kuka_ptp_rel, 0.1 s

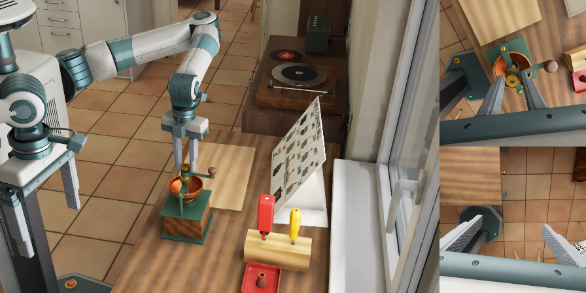R joints -16 129 35 116 -51 85 -139, 448 -358 461, 0 0 -100, 0 -100 0, 128. L joints 105 46 -102 130 -83 82 169, 461 200 239, 0 0 -100, 100 -5 0, 36. Torso joints 710. Base. Camera 987 -892 1080, -30 79 -54, 93 36 1

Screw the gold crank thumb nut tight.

L: GRIP(12.2)
